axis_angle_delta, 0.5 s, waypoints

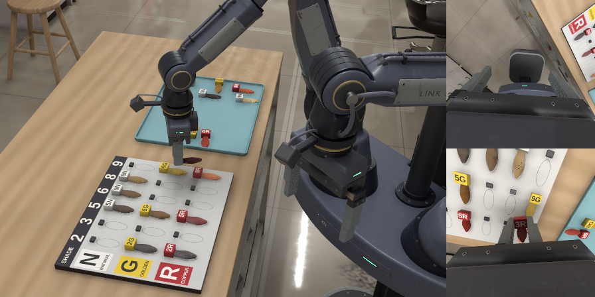R 374 -375 924, 0 -1 -100, -46 -89 1, 23. L 432 109 1153, 0 0 -100, 0 -100 0, 110. Camera 952 540 1748, -49 -63 -59, -80 59 3

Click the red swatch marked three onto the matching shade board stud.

right position: 8.0 11.8 -0.6; rotation: 0.01 -0.01 -1.00 15.2; gripper: 0.0
left position: 0.0 0.0 0.0
